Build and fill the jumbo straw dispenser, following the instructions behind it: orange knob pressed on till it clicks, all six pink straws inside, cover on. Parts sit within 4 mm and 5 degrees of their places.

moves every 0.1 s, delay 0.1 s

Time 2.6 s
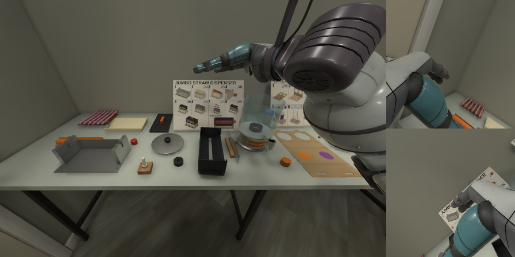C533 R514511355414525545547502588119t521486652i530630654m506630655e636570309 L341539299535544583579534449119t521513652i530370654m506370654e374629201

hold
R500498500 L500498500e498497496
R500492499e500493499 L500492500e496490487
R500485499e501486498 L500485499e494481482
R501479498e501480497 L500479498e494475481
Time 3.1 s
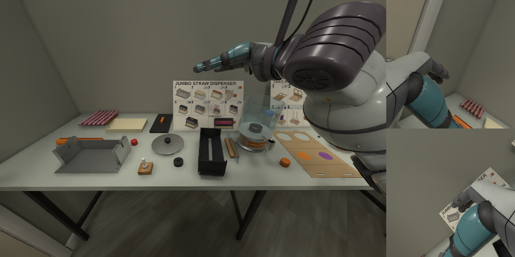C533 R514511355414525545547502588119t521486652i530630654m506630655e636570310 L340539300535544583579535449119t521513652i530370654m506370654e372627197

R501475499e500476498 L501474499501500500500e493471483
R500471500e498474500 L501471500e491469485
R500474500501500500500e499477499 L500475500e494472489
R500478500e500479498 L499479500e497475491
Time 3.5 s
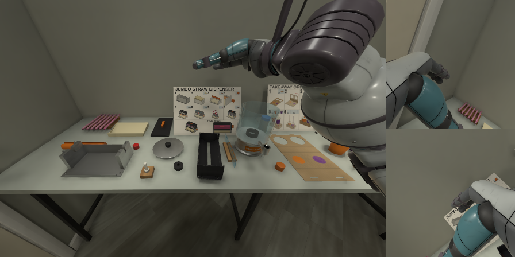C533 R513509357414524545547502588119t521486652i530630654m506630655e635571312 L340537302535543583579535449119t521513652i530370654m506370654e369626194

R500480500e500480497 L500480500e498477493
R500479500e500479498 L500479500e497476493
R500481500e500480498 L500480500e498478494
R500481500e500480498 L500480500e498478494
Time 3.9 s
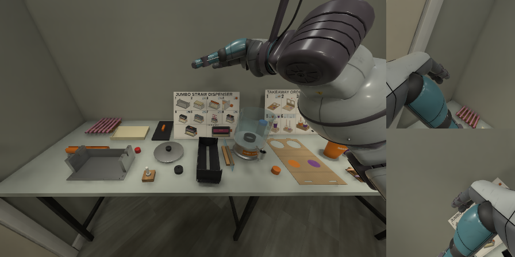C533 R513509359414524545547501588119t521486652i530630654m506630655e634571313 L339537304535543583579535449119t521513652i530370654m506370654e367624193

R500480500e500480498 L500481500e498478494
R500479500e500479499 L500480500e498477494
R500480500e500480498 L500480500e498477494
R500481501e500480497 L500481500e498477493
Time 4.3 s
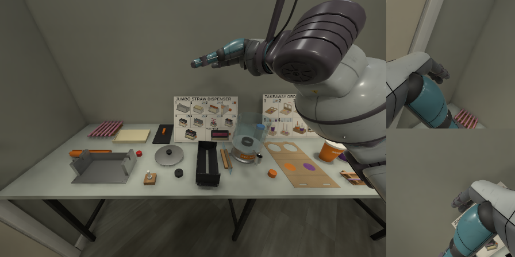C533 R512509361414524545547501588119t521486652i530630654m506630655e634571314 L339537306535543583579535449119t521513652i530370654m506370654e366623192

R500482501e501480497 L500482500e499477492
R500486501499500500500e502481495 L500485500e501479491
R500493501e503487495 L500492501499500500500e502484490
L500499501e501492493
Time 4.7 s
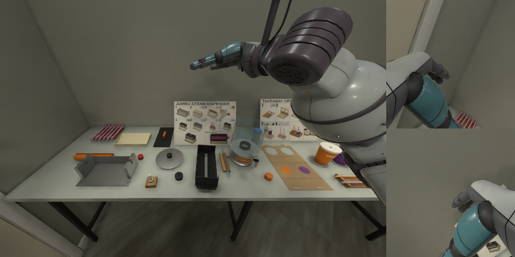C533 R511512364414525545547502588119t521486652i530630654m506630655e634571314 L338540308535543583579535449119t521513652i530370654m506370654e365622190

Le499498496
hold
hold
R500499500
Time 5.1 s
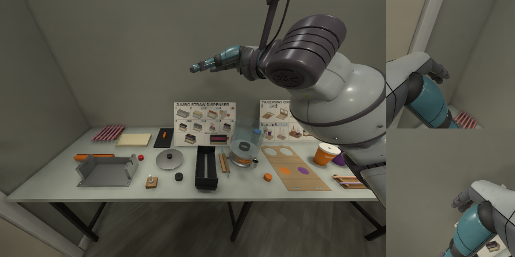C533 R511512364414525545547502588119t521486652i530630654m506630655e634571314 L338540308535544583579534449119t521513652i530370654m506370654e365622189

L502502504500500501500t500498501i500502501m500503500
L507509514498501504500t500494501i500506501m500506500
L513518526496502508500t500491501i500509501m500509500
L518525537494503511500t500490501i500510500m500510500
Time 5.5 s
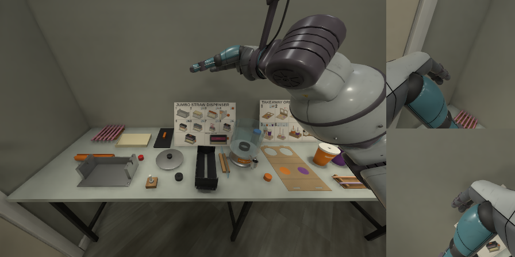C533 R511512364414525545547502588119t521486652i530630654m506630655e634571314 L340543312534547582577536447114t522509653i530376655m506374654e364622190

L522530544493503512500t500490500i500509500m500511500
L524532546493503513500t500490500i500509500m500511500
L524533547493504514500t500490500i500510500m500511500
L524534547492505514500t500489500i500511500m500511500e493492521
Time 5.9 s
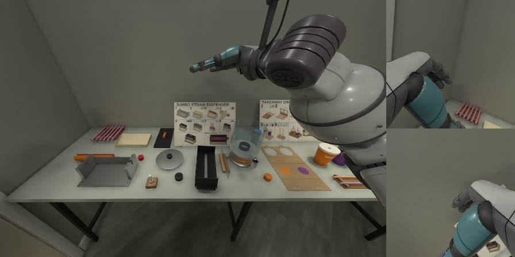C533 R511512364414525545547502588119t521486652i530630654m506630655e634571314 L350558333527562574565545439084t522495653i530390655m506390654e361618194

L524534548492505513500t500489500i500511500m500511500
L525534548492505513500t500490500i500510500m500511500
R500500500 L524533548492505513500t500491500i500510500m500510500
L524533548492505512500t500491500i500511500m500510500
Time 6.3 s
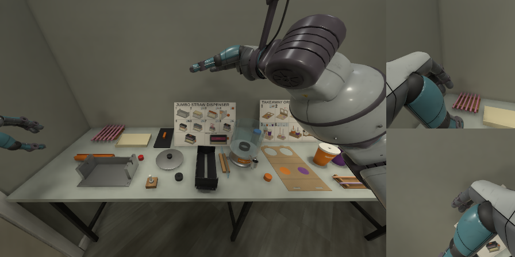C533 R511512364414525545547502588119t521486652i530630654m506630655e634571314 L359571350520574565553548429060t522483653i530402655m506402655e359615203

L524533548492506512500t500491500i500511500m500511500
L525534548492506512500t500491500i500506500m500505500
L524534548491506512500t500492500i500505500m500505500
L525534549491507511500t500495499i500506499m500503499
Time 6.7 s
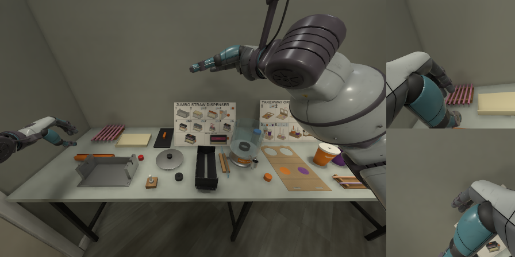C533 R511512364414525545547502588119t521486652i530630654m506630655e634571314 L370588372510585552536545418037t522471654i530414655m506413655e360613224

L524533549491507511500t500501500i500502500m500501500
L525534549491507511500t500499500m500501500
L525534548490507511500t500490498i500506498m500503499
L525534548490507510500t500499500i500499500m500501500
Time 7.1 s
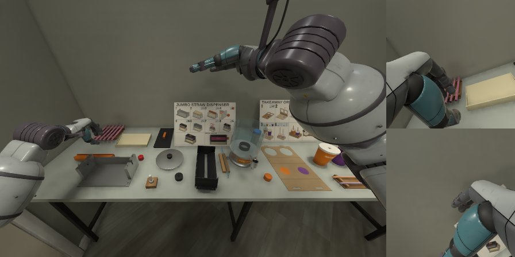C533 R511512364414525545547502588119t521486652i530630654m506630655e634571314 L379601389502592540522539411033t522469653i530416655m506415654e365612239

L525534549490507510500t500501500
L526535549490507510500i500496501
L525533548490507509500
L522530544491507508500
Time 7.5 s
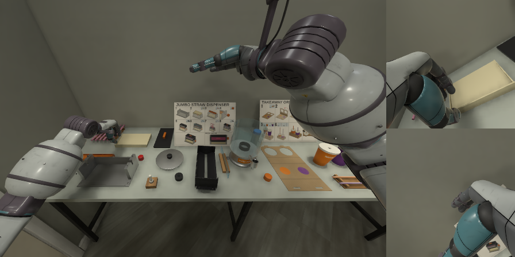C533 R511512364414525545547502588119t521486652i530630654m506630655e634571314 L388616409492596526508526404031t522468653i530416655m506416654e375608260

L519525536492506507500
L514518526495504505500
L509510516497502503500
L503504507499501501500
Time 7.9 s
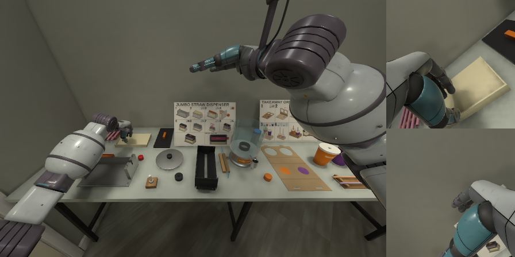C533 R511512364414525545547502588119t521486652i530630654m506630655e634571314 L395625423485598516498516401031t522468653i530416655m506416654e387602278

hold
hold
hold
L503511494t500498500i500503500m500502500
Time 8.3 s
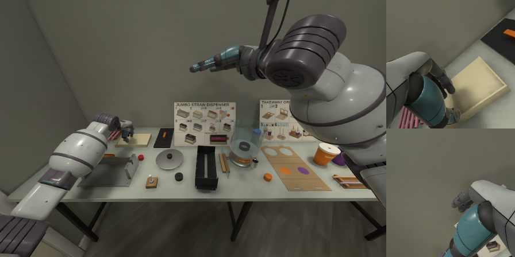C533 R511512364414525545547502588119t521486652i530630654m506630655e634571314 L395626423485598516498516401031t522468653i530416655m506416654e387602278

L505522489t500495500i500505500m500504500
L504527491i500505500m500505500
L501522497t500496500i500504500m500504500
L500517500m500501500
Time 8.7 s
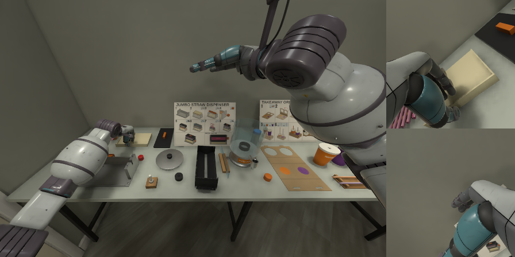C533 R511512364414525545547502588119t521486652i530630654m506630655e634571314 L397634420485597516498516401022t522464653i530421655m506421654e387606275

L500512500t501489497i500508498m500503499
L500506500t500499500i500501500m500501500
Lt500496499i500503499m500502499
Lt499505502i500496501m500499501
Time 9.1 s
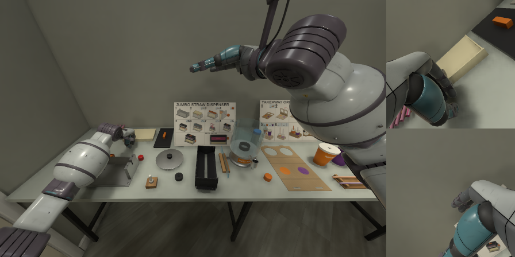C533 R511512364414525545547502588119t521486652i530630654m506630655e634571314 L397638420485598516498516401014t522458652i530425654m506423654e388608274

hold
L500498500t499505501i500495501m500497501
L500487500t500507500i500493500m500494500
L500475501t500507500i500493500m500493500
